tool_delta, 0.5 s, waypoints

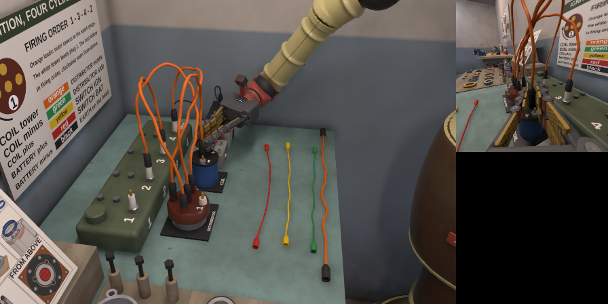R -58 545 882, -59 12 -80, -81 -4 59, 16. Base. Camera 1471, 0 55 83, 100 0 0

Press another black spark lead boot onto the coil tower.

R501501500500501501493 B500500500
